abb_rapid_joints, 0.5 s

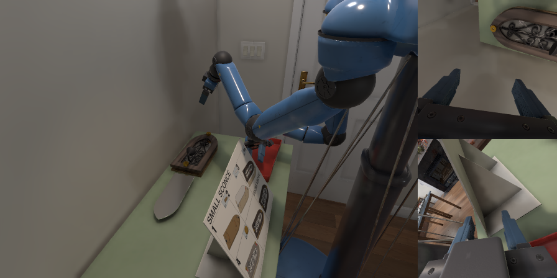R joints 6 -15 113 67 -107 -54, 311 -42 134, -14 90 -41, 85 -11 -52, 51. L joints -41 42 88 -3 -95 39, 587 -215 331, 47 -34 -82, 10 94 -34, 94. Torso joints 735. Base. Camera 145 800 766, 34 -78 -53, -92 -38 -4
T_ROB_R: MoveAbsJ [6.0,-14.7,112.7,66.8,-106.7,-53.9], vmax, fine, tool0;
T_ROB_R: g_MoveTo 51.5;
T_ROB_L: MoveAbsJ [-41.3,42.2,88.3,-2.9,-95.3,39.2], vmax, fine, tool0;
T_ROB_L: g_MoveTo 94.0;
Set_torso [735.1];
Set_base [0.0,0.0,0.0];

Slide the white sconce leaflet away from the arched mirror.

T_ROB_R: MoveAbsJ [5.1,-15.8,107.6,70.2,-110.0,-63.7], vmax, fine, tool0;
